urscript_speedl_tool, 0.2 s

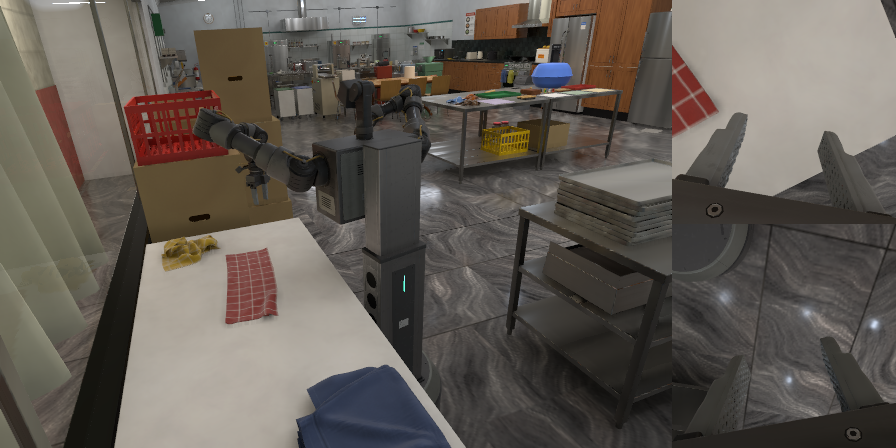R 109 615 1979, 0 100 -1, -68 1 73, 58. L -362 615 1732, 0 100 0, 45 0 89, 59. Base. Camera 1604, -2 40 92, 100 5 0

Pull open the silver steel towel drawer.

speedl(in_tool([0.002, 0.000, -0.003, 0.00, 0.00, 0.00]), a=5) # right
rq_move(120) # right
speedl(in_tool([0.000, 0.000, 0.000, 0.00, 0.00, 0.00]), a=5) # left
rq_move(119) # left
set_base([-0.238, 0.000, -0.01])
